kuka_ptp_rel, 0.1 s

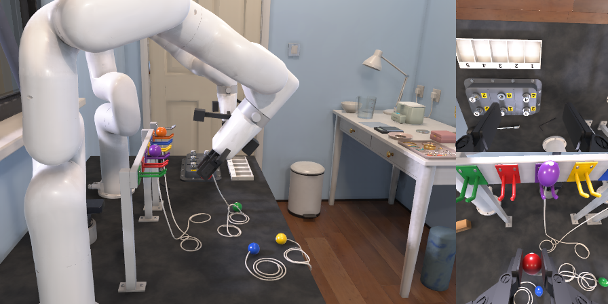R joints 11 3 12 112 17 100 -154, 342 -130 249, -62 7 -78, 10 99 0, 28. L joints -39 -8 22 132 6 54 -22, 465 441 186, 2 -3 -100, -3 -100 3, 89. Camera 264 -987 547, 14 95 -29, 99 -14 2

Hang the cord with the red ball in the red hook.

R: PTP_REL {A1 -0.23, A2 -2.22, A3 -0.24, A4 -0.05, A5 -0.25, A6 2.39, A7 -0.55}
R: GRIP(18.3)
